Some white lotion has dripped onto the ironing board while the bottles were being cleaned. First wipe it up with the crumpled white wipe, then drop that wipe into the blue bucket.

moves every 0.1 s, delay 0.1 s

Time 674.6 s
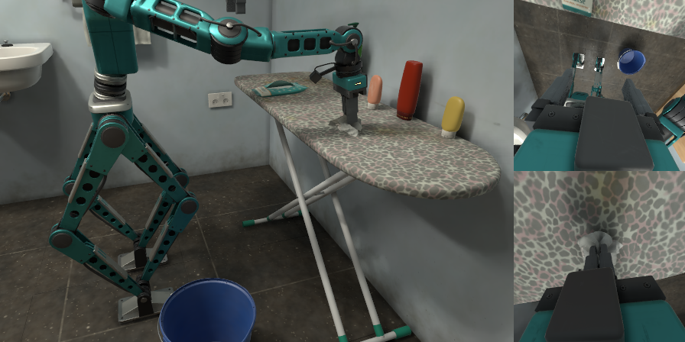C527 R564587493517598504526500403008e483529478 L483518555500600500532500405094e444475616

R500508502
R499503503
R499501503
R499501503
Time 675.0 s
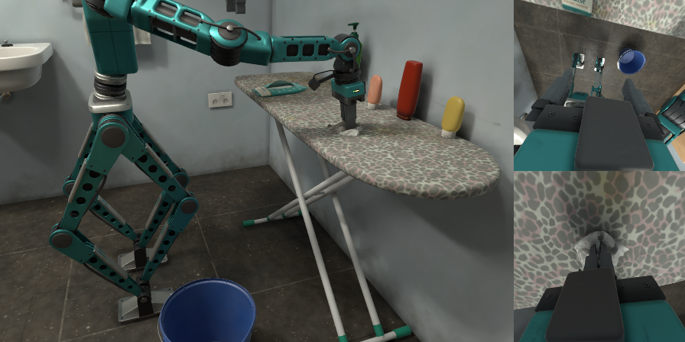C527 R564588494517598504526500403008e482530478 L483518555500600500532500405094e444475616

R499501503
R499500503
R499500504
R499500504
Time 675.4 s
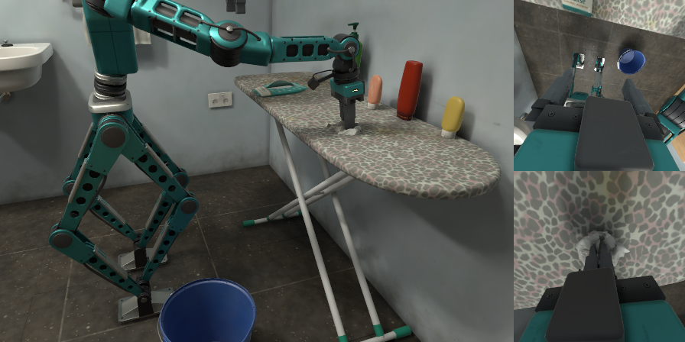C527 R564588495517598504526500403008e482531479 L483518555500600500532500405094e444475616

R499500503
R498501503
R498501504
R498500506
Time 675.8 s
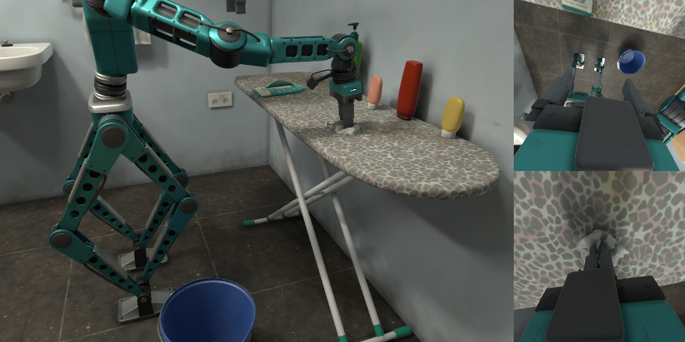C527 R563588496517598504526500403008e482531478 L483518555500600500532500405094e444475616

R498500508
R498500508
R497500507
R497500507
